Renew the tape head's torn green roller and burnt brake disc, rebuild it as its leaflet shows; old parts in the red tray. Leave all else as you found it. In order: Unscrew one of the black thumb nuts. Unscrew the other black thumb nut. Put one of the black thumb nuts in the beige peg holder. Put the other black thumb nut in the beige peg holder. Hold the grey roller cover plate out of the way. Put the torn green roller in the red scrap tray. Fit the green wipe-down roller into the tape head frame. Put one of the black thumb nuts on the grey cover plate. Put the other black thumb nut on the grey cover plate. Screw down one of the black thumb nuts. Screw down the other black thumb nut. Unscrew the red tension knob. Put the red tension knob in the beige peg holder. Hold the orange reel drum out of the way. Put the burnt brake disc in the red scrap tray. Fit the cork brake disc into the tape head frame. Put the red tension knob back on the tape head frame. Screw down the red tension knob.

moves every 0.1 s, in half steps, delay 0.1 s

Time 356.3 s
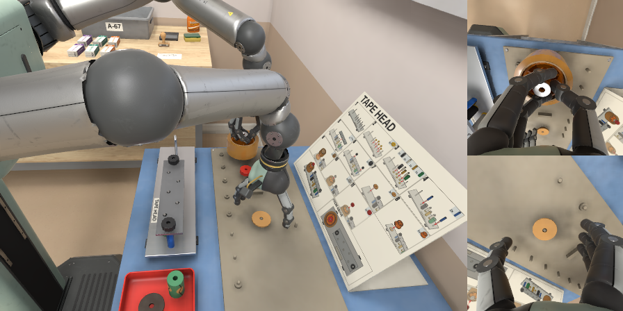C539 R531632364499600500420499560109t500436645i523562647m500562647r477562647e479534314 L520624431495600500599505514020t500516645i523508642m500478647r477507643e456527456

R497508497t500506500i500489500m500489500r500489500
R498508499t500506499i500489500m500489500r500488500
R498508499t500507499i500488500m500489500r500488500
R496508499t500508499i500488500m500489500r500488500
R496512499t500508500i500494500m500495500r500495500
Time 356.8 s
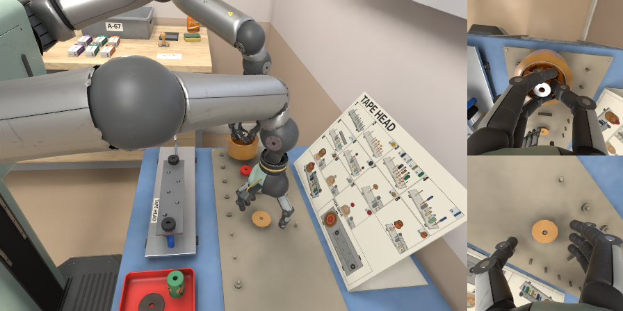C539 R531635364500600500420500560084t500445645i523546646m500546647r477545646e480536314 L520624431495600500599505514020t500516645i523508642m500478647r477507643e456527456

R497516500t500509500i500495500m500495500r500495500
R498520499t500510500i500497500m500496500r500497500
R498520499t500506500i500499500m500499500r500499500
R497516497t500507500i500495500m500495500r500495500
Rt500501500i500499500m500499500r500499500
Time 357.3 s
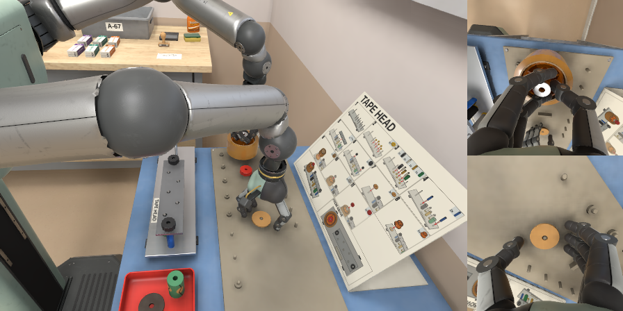C539 R531640364499600500420499560067t500455645i523539646m500540647r477540647e480539315 L520624431495600500599505514020t500516645i523508642m500478647r477507643e456527456

Rt500503500m500498500r500499500
R497500497498500499500t500506500i500498500m500497500r500497500
Rt500517498i500492499m500492499r500492499
Rt500524495i500488498m500487498r500488498
R498500499t500500501i500498500m500498500r500498500
Rt500496501i500499501m500499501r500499501
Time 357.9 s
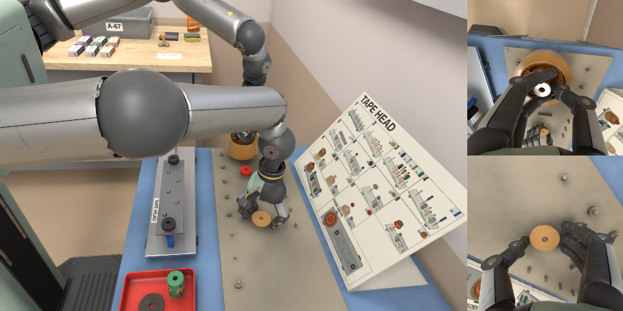C539 R531641363500600500420500560046t500469644i523531646m500533646r477532646e480540315 L520624431495600500599505514020t500516645i523508642m500478647r477507643e456527456

Ri500498501m500501501r500498501
Ri500493501r500493501
R497500500i500490500r500490500
Rt500501500i500500501m500499500r500499500
Rt500506500i500501500m500496500r500501500
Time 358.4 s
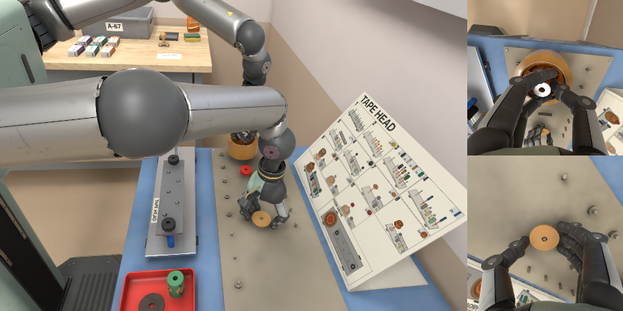C539 R531641364500600500420500560050t500465645i523526647m500533646r477526647e480540315 L520624431495600500599505514020t500516645i523508642m500478647r477507643e456527456

Rt500510498i500500499m500494499r500500499
Rt500511498i500498499m500494499r500498499
Rm500494499
Rm500493500r500498500
Rm500492499r500498500
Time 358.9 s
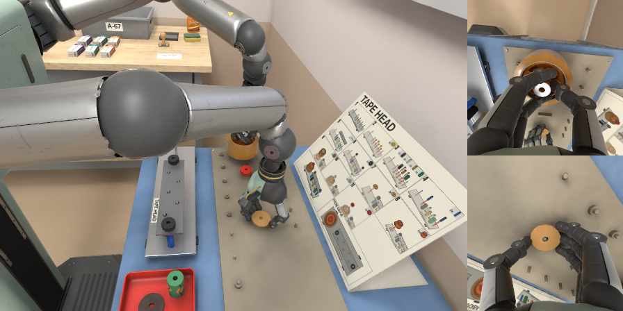C539 R531641364500600500420500560044t500470644i523525646m500532646r477524646e480540315 L520624431495600500599505514020t500516645i523508642m500478647r477507643e456527456

R497494500i500497499
R497486500
R495468503
R488450506
R472440519e492464504
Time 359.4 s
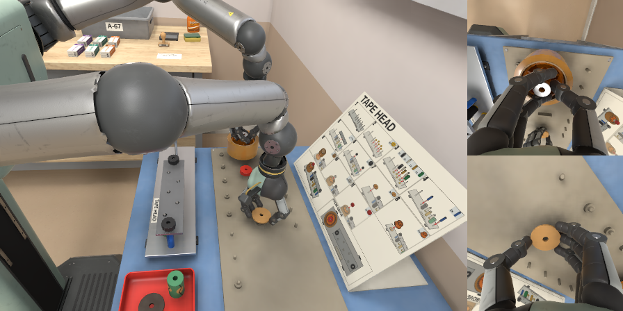C539 R531636364500600500420500560044t500470644i523524646m500531646r477522646e480538315 L520624431495600500599505514020t500516645i523508642m500478647r477507643e456527456

R447444540e490462510
R430454557e490470515
R423464563e492478522
R421468565
R420472566
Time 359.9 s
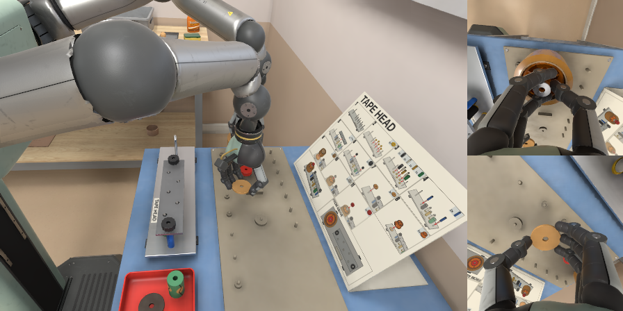C539 R515624377500600499420501560044t500470644i523524646m500531646r477522646e477528316 L520624431495600500599505514020t500516645i523508642m500478647r477507643e456527456

R420474566e486474540
R420474566e482470545
R419472565e483478546
R420472564e486490545
R421474565e478480552
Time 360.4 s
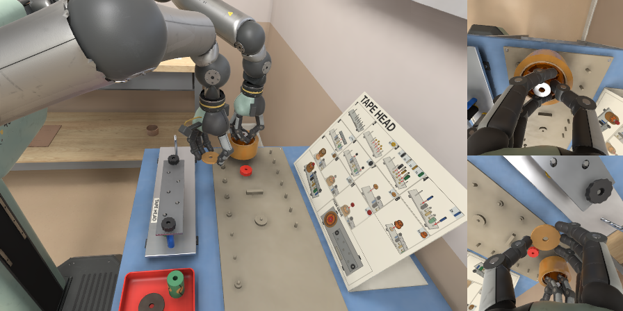C539 R494617396500600499420501560044t500470644i523524646m500531646r477522646e474522326 L520624431495600500599505514020t500516645i523508642m500478647r477507643e456527456

R421476565e470472556
R419478565e472480557
R420484564e476494555
R430496554e480504550
R450510539
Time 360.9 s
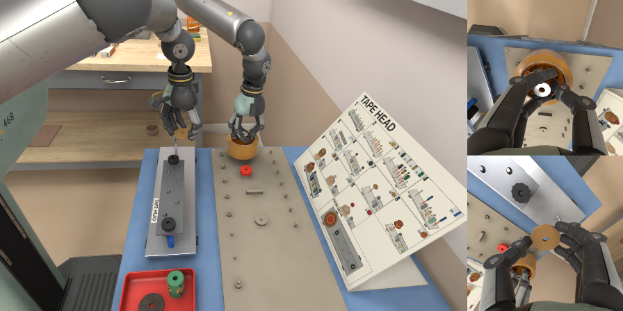C539 R473612414500600499420501560044t500470644i523524646m500531646r477522646e467516341 L519624431495600500599505514020t500516645i523508642m500478647r477507643e456527456

R471514523
hold
hold
R498498496503500500500
hold
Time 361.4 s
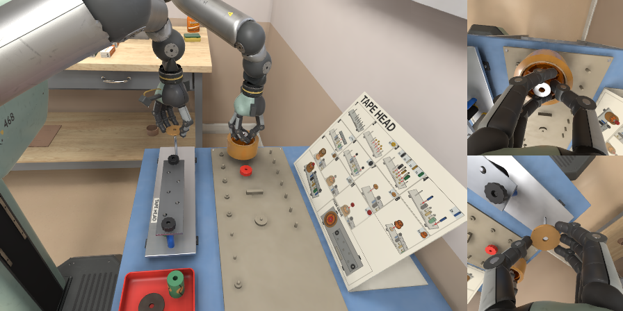C539 R468614418500600499420500560044t500470644i523524646m500531646r477522646e465518347 L520624431495600500599505514020t500516645i523508642m500478647r477507643e456527456

hold
R498512496
R498522496
R498520496
R498510496500500500500
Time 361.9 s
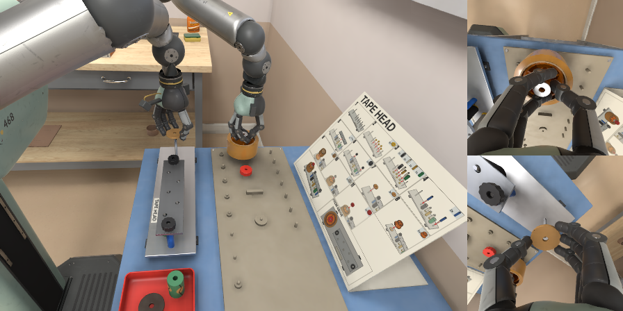C539 R468617418500600500420500560044t500470644i523524646m500531646r477522646e466520346 L520624431495600500599505514020t500516645i523508642m500478647r477507643e456527456

R497504497
hold
hold
R500508497
R498518496
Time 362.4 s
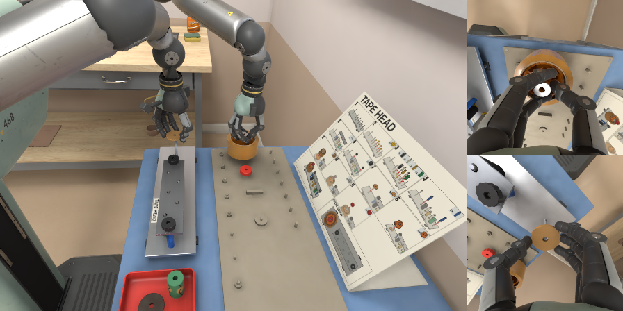C539 R468618418500600500420500560044t500470644i523524646m500531646r477522646e466521347 L520624431495600500599505514020t500516645i523508642m500478647r477507643e456527456

R498516496
R500510497
hold
R497500497
hold
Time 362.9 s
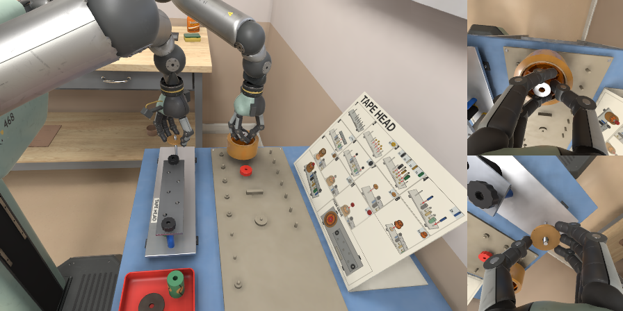C539 R468622418500600500420500560044t500470644i523524646m500531646r477522646e467523347 L520624431495600500599505514020t500516645i523508642m500478647r477507643e456527456

hold
R498514496
R498532496
R498544499
R498546499
R497544497
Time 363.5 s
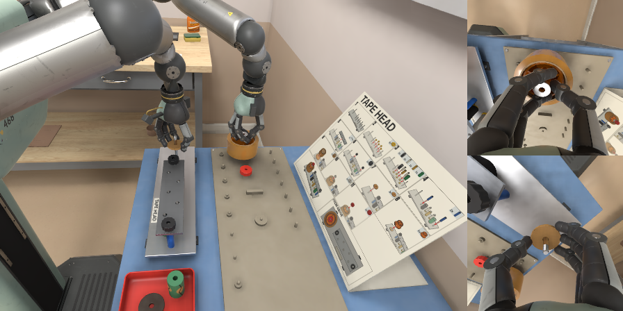C539 R468628418500600500420500560044t500470644i523524646m500531646r477522646e468527348 L520624431495600500599505514020t500516645i523508642m500478647r477507643e456527456

R497536497
R500526497
R497516497
R497506497e498500506
hold
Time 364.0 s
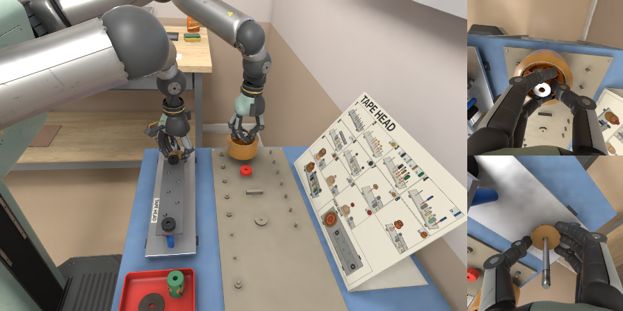C539 R468637418500600500420500560044t500470644i523524646m500531646r477522646e469533350 L520624431495600500599505514020t500516645i523508642m500478647r477507643e456527456

hold
hold
Rt500504499i500499500m500496499
Rt500501500i500499500m500499500 L497496497500498500500
Rt500499500i500501500m500501500r500501500
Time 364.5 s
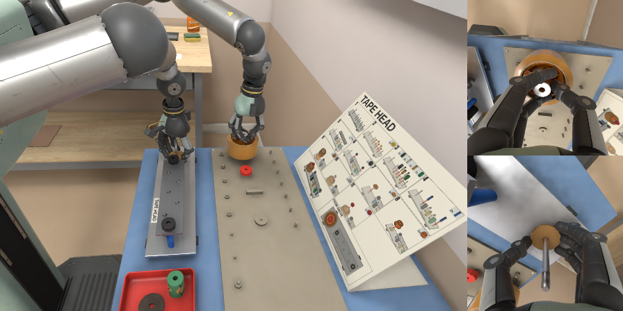C539 R468637417500600500420500560045t500469644i523525646m500532646r477522646e469532350 L520624431495600500599505514020t500516645i523508642m500478647r477507643e456527456

Rt500499500 L497496497500500500500
Rt500499500i500502500m500501500r500502500
Rt500499500m500501500r500502500
Rt500495500i500505500m500505500r500506500
R498496499t500491500i500511500m500510500r500513501
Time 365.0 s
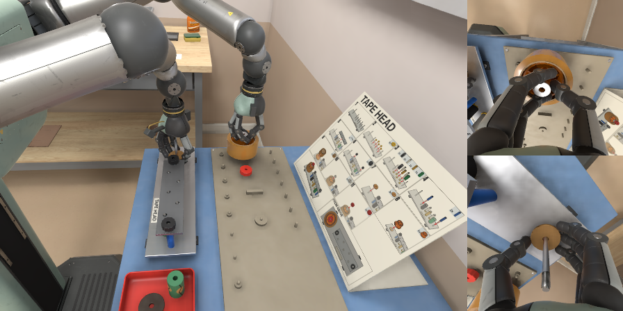C539 R468637417500600500420500560048t500468645i523527646m500533646r477524646e469532350 L520624431495600499599505514020t500516645i523508642m500478647r477507643e456527456

R498486499i500511500m500511500r500513501
R497472497t500495500m500506500r500510500
R498456496i500505500m500501500r500505500
R497440497m500497500r500503500
R498418499
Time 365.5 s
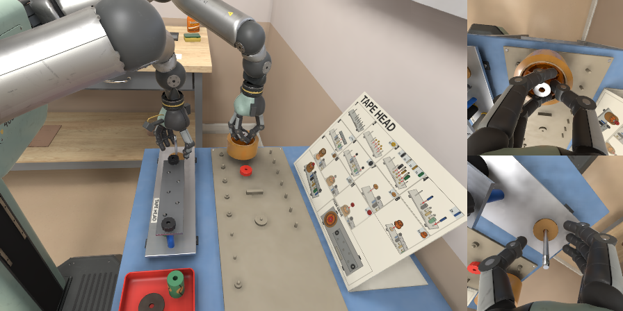C539 R468630418500600500420500560065t500460645i523538646m500542647r477538646e468529349 L520624431495600499599505514020t500516645i523508642m500478647r477507643e456527456

R498398496m500497500
R498392490
R498400477e476430473 L497492497
R504426441e484430443 L494476498
R509454407e503452414 L488458496
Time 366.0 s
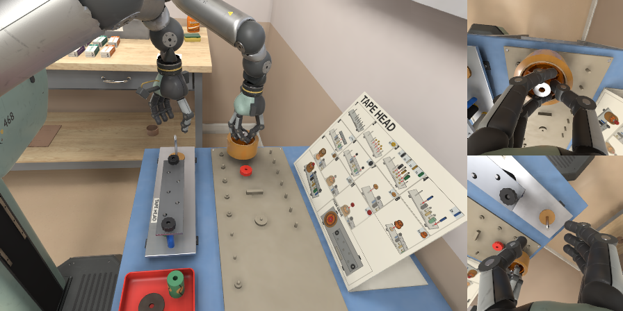C539 R468605414500600500420500560062t500460645i523539646m500539647r477539646e464513343 L519623431495600499599505514020t500516645i523508642m500478647r477507643e456527456

R510478390e517478400 L463446488
R511486388 L438442481
R510490390 L421446480
R510492392 L413452481
R512492391 L411458479
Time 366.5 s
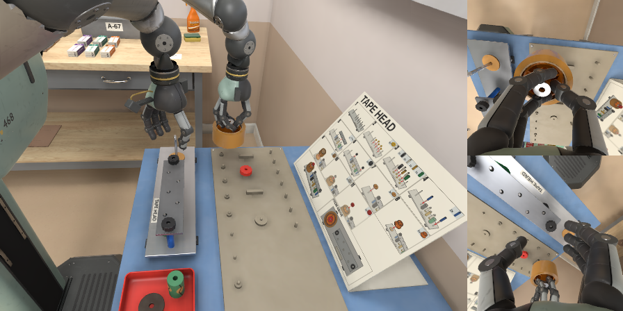C539 R472600385500600501420500560062t500460645i523539646m500539647r477539646e467506315 L506610427495600499599505514020t500516645i523508642m500478647r477507643e449518464

R513494386e488496397 L411460476e462472531
R511494388e480498401 L411462476e458458520
R510492387e473500400 L407464475e458460517
R511492388e459490408 L407470475e465476521
R512492394e454490414 L412478478e472488521
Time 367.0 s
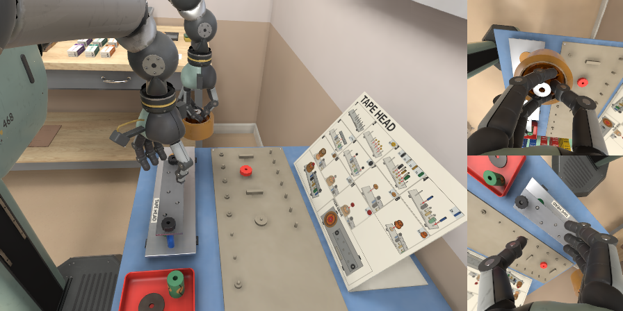C539 R475598355500600501420500560062t500460645i523539646m500539647r477539646e462505286 L481601421496600499599504514020t500516645i523508642m500478647r477507643e437509473

R509494412e464502430 L430494484e483496515
R505496437e478508451 L455510489
R503498464e488504477 L478510495
Re498502496
hold
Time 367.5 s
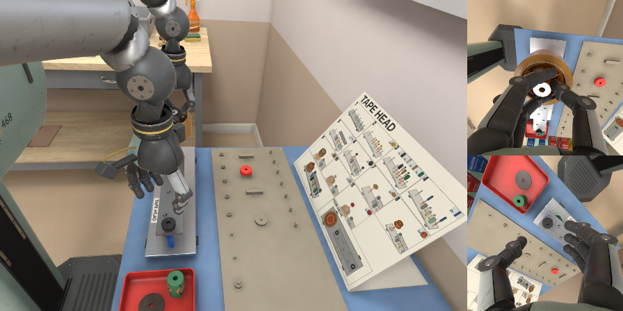C539 R478597337500600501420500560062t500460645i523539646m500539647r477539646e453505269 L468601418495600499599505515020t500516645i523508642m500478647r477507643e432507478

L497496500500502500500
hold
hold
L497508500
L499518502
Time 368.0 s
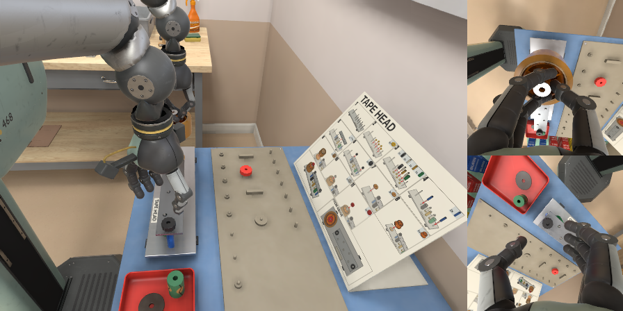C539 R478597337500600500420500560062t500460645i523539646m500539647r477539646e453505269 L468602418495600499599505514020t500516645i523508642m500478647r477507643e432507477

L499516502
L499510502
hold
hold
hold
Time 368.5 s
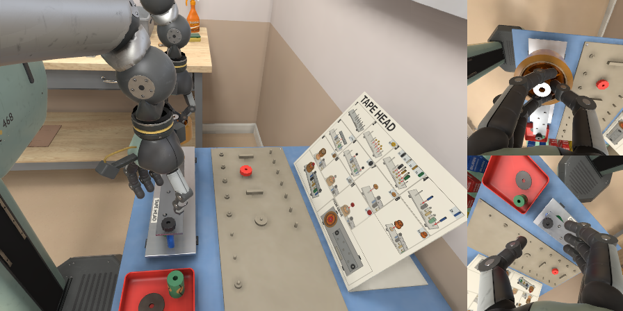C539 R478597337500600500420500560062t500460645i523539646m500539647r477539646e453505269 L469605419495600499599505514020t500516645i523508642m500478647r477507643e434510478

hold
hold
L496498502
hold
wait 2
L498506499
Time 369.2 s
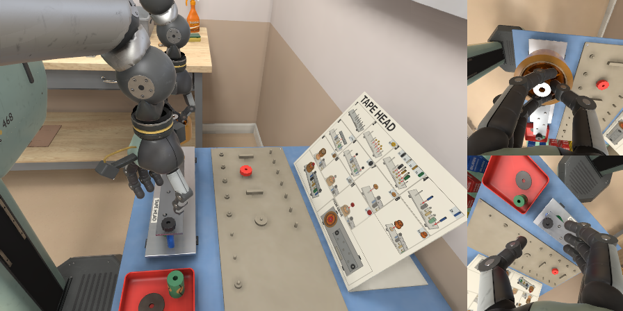C539 R478597337500600500420500560062t500460645i523539646m500539647r477539646e453505269 L468605419495600499599505514020t500516645i523508642m500478647r477507643e433510478

L498514499
L497514500
L497510500
hold
hold
